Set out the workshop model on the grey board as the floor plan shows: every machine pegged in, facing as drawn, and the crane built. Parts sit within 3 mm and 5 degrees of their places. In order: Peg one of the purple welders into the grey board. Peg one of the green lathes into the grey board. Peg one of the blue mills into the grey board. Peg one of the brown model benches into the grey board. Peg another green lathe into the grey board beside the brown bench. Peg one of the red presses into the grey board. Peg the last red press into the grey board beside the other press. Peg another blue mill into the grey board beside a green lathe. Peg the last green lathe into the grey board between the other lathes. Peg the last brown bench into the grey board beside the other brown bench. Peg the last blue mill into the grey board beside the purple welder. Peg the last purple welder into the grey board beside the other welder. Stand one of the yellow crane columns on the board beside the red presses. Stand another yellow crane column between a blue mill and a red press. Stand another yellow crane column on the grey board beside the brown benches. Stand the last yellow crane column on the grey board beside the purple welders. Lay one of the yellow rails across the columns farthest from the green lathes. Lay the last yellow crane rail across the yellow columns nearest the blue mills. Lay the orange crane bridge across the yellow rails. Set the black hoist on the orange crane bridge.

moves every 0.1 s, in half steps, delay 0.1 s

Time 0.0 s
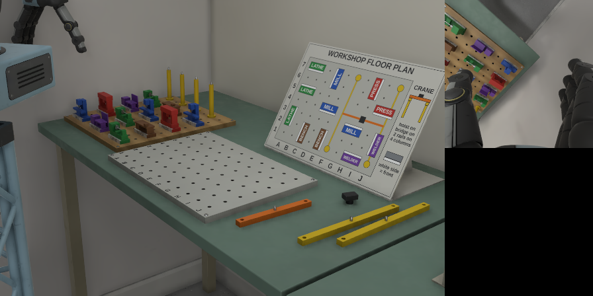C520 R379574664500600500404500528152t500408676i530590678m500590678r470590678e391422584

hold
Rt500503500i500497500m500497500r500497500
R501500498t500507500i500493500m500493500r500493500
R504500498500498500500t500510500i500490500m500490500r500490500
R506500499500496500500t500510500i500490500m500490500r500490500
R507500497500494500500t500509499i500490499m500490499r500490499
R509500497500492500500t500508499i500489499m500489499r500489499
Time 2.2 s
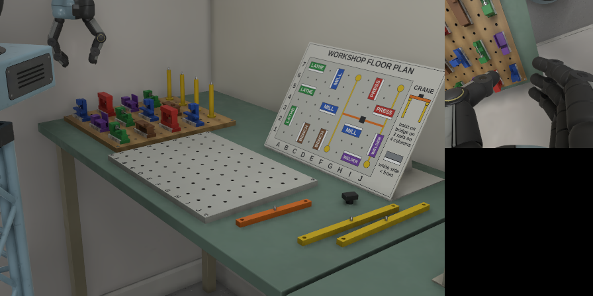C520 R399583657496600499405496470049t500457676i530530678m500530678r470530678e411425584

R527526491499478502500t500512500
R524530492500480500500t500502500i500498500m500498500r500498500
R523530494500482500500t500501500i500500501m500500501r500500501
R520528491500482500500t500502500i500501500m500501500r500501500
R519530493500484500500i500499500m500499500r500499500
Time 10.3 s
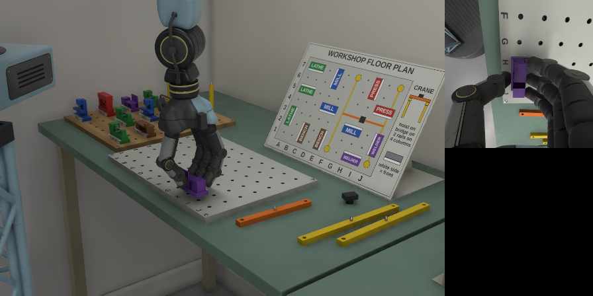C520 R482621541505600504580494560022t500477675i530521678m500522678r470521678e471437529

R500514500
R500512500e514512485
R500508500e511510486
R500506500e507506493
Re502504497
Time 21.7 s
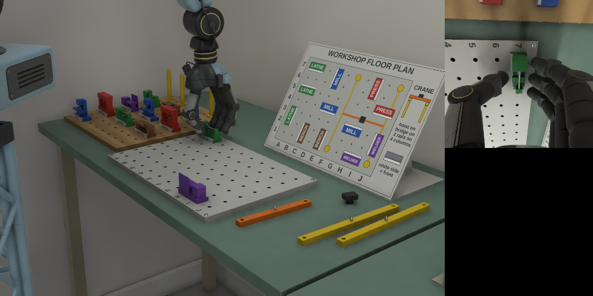C520 R490621631505600504582493557035t500470676i530528679m500528678r470528678e440449595

R495440518t500499500r500501500
R487452535
R478470560497498501500
R472486580
R463496597e450526551
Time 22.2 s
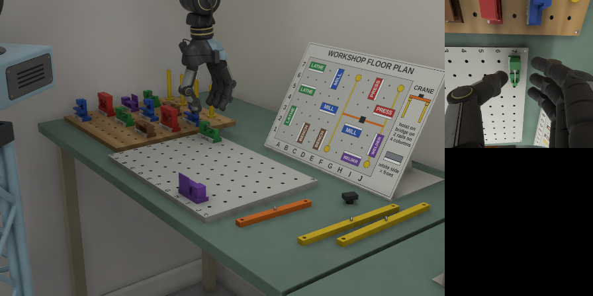C520 R486608641505600504581494558037t500469676i530528679m500529679r470529678e429445598

R462500599500498500500e450530551
R465500590e461528541
R475502567
R485500545
R491500525500498500500
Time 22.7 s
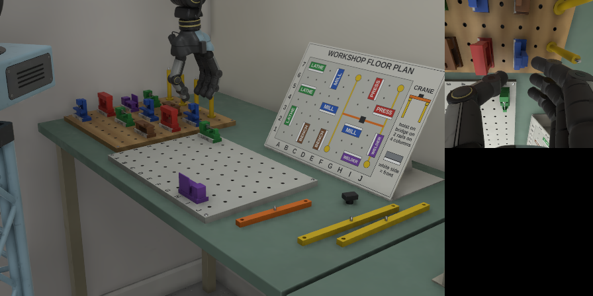C520 R477608664505600503581494559037t500469676i530528679m500529679r470529678e420452609

R496500509
R499500502
hold
hold
R500504500
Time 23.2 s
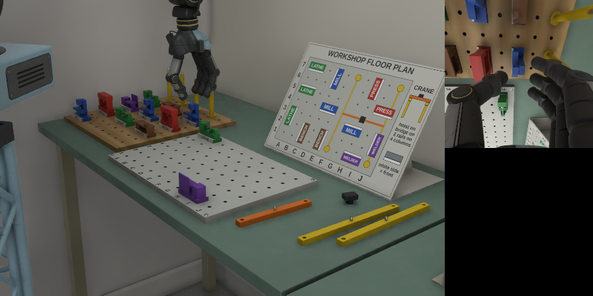C520 R476608666505600503580494559037t500469676i530528679m500529679r470529678e419452609

R502510501
R502522501
R501530498t500503500i500497500m500497500r500498500
R501534498t500506500i500493500m500494500r500495500
R500532500r500495500
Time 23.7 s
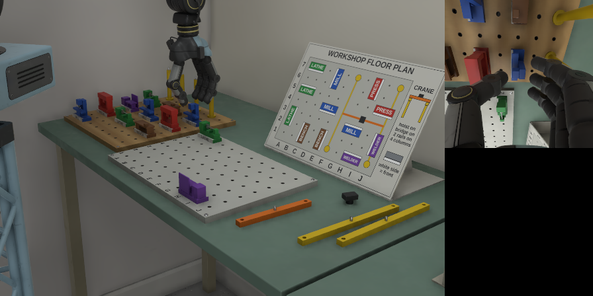C520 R477614666504600503580495559033t500471676i530526679m500527679r470527678e421456611

R498524499t500506500i500494500m500494500r500495500
R498516499t500505500m500495500r500495500
Rt500504499i500497499m500497499r500498500
R500502500t500507497i500495498m500496498r500497499
Rt500509497i500494498m500494498r500496499
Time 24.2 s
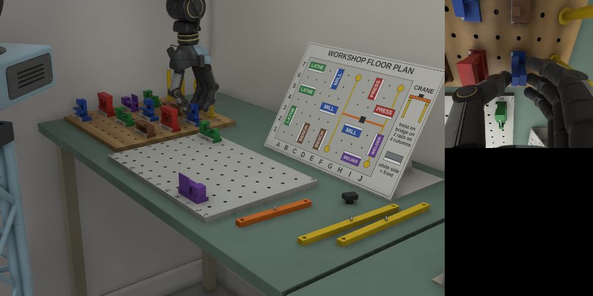C520 R477618666505600503580494559022t500477676i530519678m500522678r470521678e422459612

Rt500507497
Rt500507498m500493498
Rt500506498r500499499
Rt500505499
R500496500t500504499m500494498
R500494500r500501500
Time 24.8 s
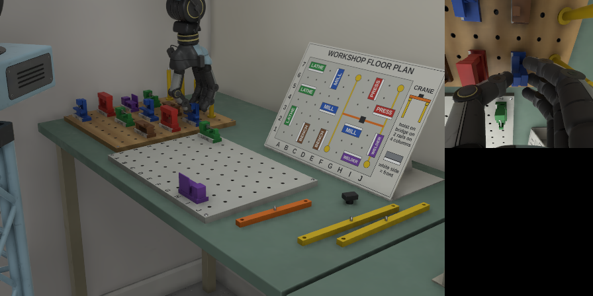C520 R477618666505600503580494559021t500479675i530515677m500523679r470518676e422459612

R500488500t500503499i500501501r500501501
R500482500m500494499
R500462500i500501500
R501446496t500502499
R501440484t500501500m500495498r500501500
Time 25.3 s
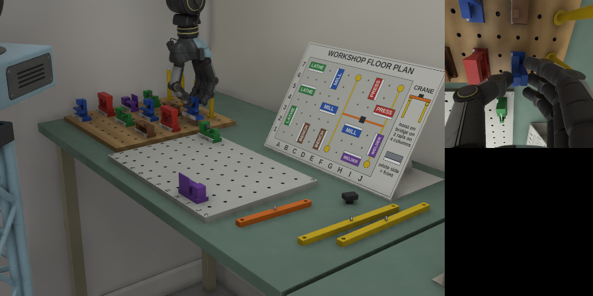C520 R477610666505600504580494559021t500479675i530516677m500523679r470519677e420453609

R503450466i500501500
R505468444
R507484423m500495498
R508494400t500503499m500495499
R510498385t500504499
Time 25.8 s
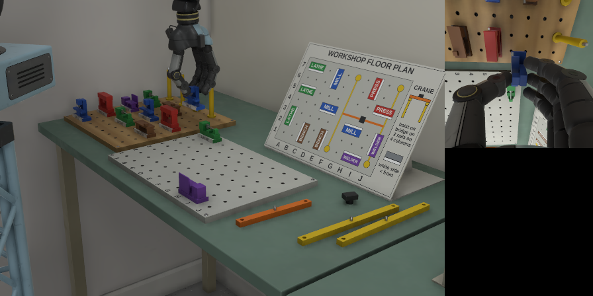C520 R478602648505600504580494559022t500477676i530516677m500522678r470520677e422441599

R511500376i500499500r500499500
R510500375
R510500375
R511500376t500502499
R511500381i500501500r500501500
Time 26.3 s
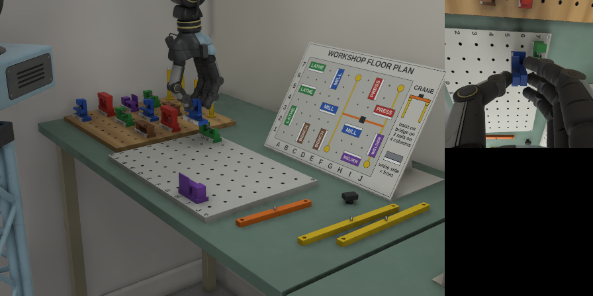C520 R481602614505600504580494559021t500478676i530515677m500523679r470519677e432431581

R511502388t500501500i500501501m500496499
R508514407
R505526429
R503540454t500502499
R502544475
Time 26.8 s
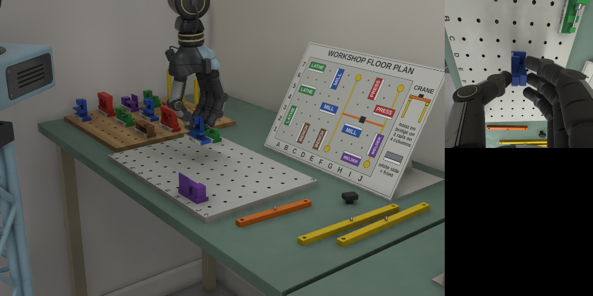C520 R483608591504600504580494559022t500477676i530517678m500522679r470520677e444430570

R500536488i500501500m500497499r500501500
R499524497
hold
R500502500t500503499i500499500m500496499r500499500
Rt500504499m500495499
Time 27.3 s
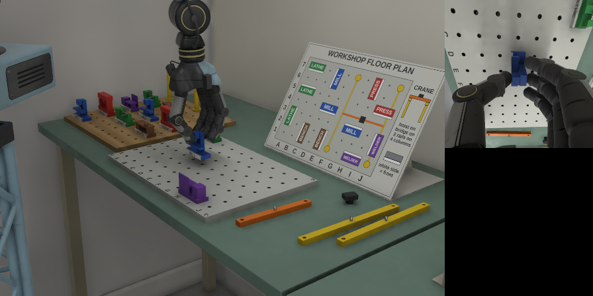C520 R483614590504600503580495559022t500477676i530517678m500522679r470520678e448434571

Rt500505499
R500500500
R501506498t500503499
R501510498502500501500t500502499m500496498
R501512498t500501499r500501500
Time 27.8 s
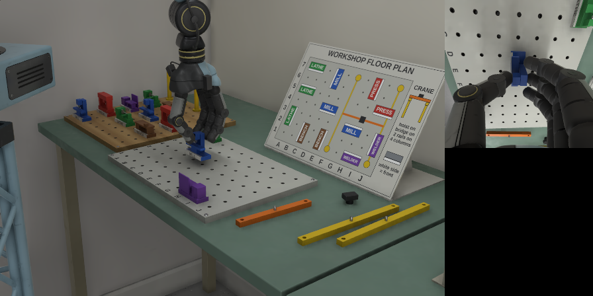C520 R484615590504600504580495559021t500478676i530516678m500522679r470519677e450435570

R500512500i500501500m500496499
R499514502
R500512500t500503499i500500499m500495499
R501508498t500505499i500499499r500499500
R500504500t500506499i500498499m500494498r500498500
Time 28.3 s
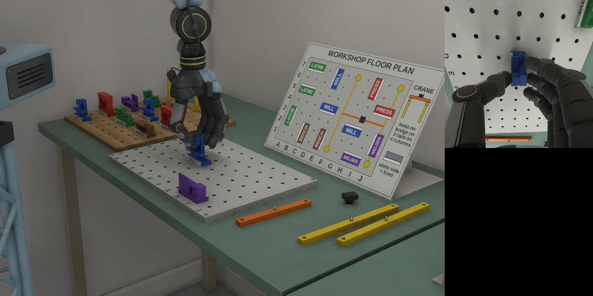C520 R484618590504600504580495559022t500477676i530516677m500522679r470520677e453438571

hold
R500502500
Rt500503499m500495498
Rt500502499i500501500r500501500
Rt500501499m500497499
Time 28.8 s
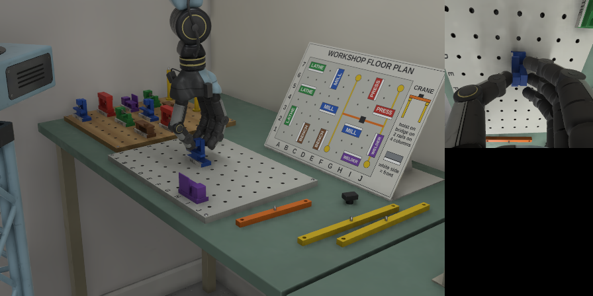C520 R484618590504600504580495559021t500478676i530515677m500522678r470519677e453438571

R500498500t500501500i500501500m500499500r500501500
Rt500501500m500500501
R500498500t500499500m500501500
Ri500501500r500501500
Ri500502500m500501499r500502500
Rt500497500i500504500m500503500r500504500
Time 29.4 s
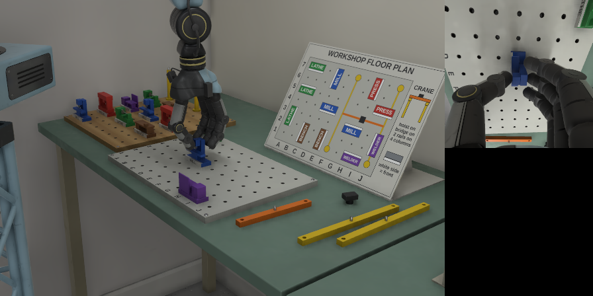C520 R484618590504600504580495559024t500476676i530517677m500524679r470520678e453438571

Rt500494500i500509501m500506500r500507501
Rt500493500i500510501m500506500r500508501
R500496500i500509501m500503500
R500488500
R498476499m500500499
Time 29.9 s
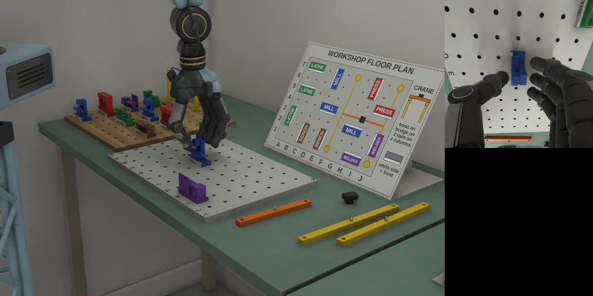C520 R484617590504600504580494559037t500470676i530528678m500530679r470528678e452437570

R497466501
R493466507
R486478522
R472490539m500499500
R456496560
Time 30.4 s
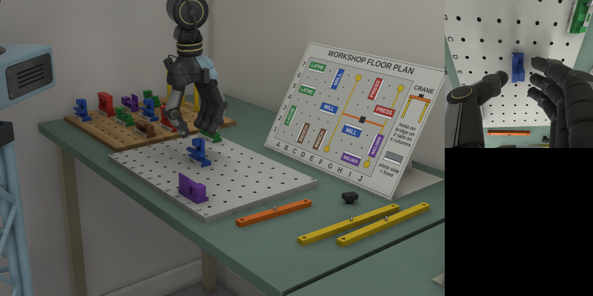C520 R480610594504600504580494559037t500469676i530529678m500529678r470529678e444432572

R443500577
R431500591e441506557
R427500598e444506549
R427500598e441508550
R427500598e433510555
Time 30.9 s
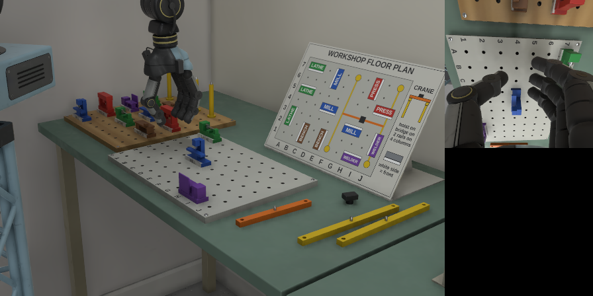C520 R462610618504600504580495559036t500469676i530529678m500528678r470529678e428433586

R428500596e430512552
R434500586e435514546
R449500572501500498500e445512536
R462502551e462512525
R478508531
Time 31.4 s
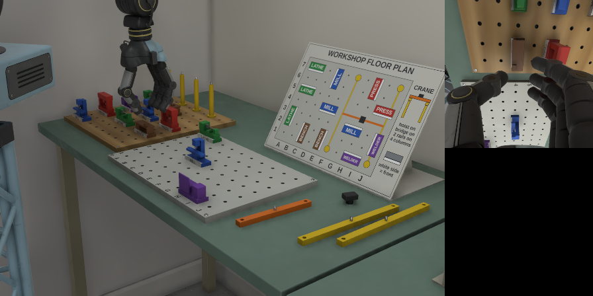C520 R446610640505600504580494559036t500469676i530529678m500528678r470529678e412437598

R489514517
R496516507
R499516502
hold
hold
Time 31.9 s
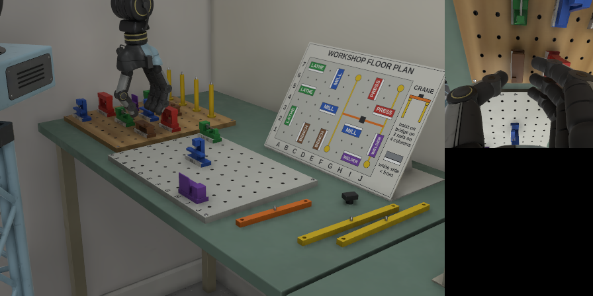C520 R445614642505600504580494559036t500469676i530529678m500528678r470529678e412440601

hold
hold
R501504498
R501510498
R501522498
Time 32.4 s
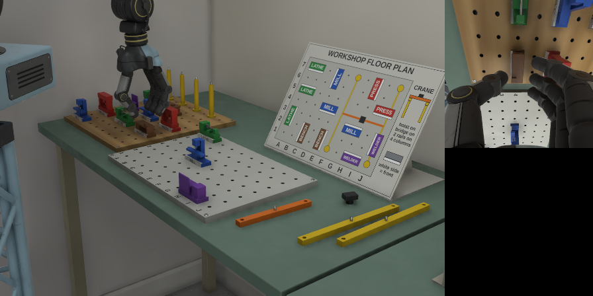C520 R445615642505600504580494559036t500469676i530529678m500528678r470529678e412440601

R500530500t500503500i500498500m500499501r500497500
R500532500t500506500i500495500m500496501r500494500
R500532500i500495500m500495500
R500524500t500506500i500495500m500494500r500494500
R500514500t500506500i500495500m500494500r500494500
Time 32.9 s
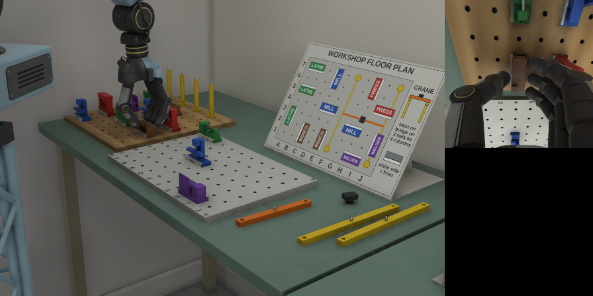C520 R445623642505600504580494559026t500475676i530524678m500524678r470523678e416446605

R500504500t500506500i500495500m500494500r500494500
Rt500500499i500499500m500498500r500499500
R500502500t500505498i500498499m500498499r500497499
Rt500508497i500496498m500496498r500495498
R500500500t500512496i500495498m500495497r500494497
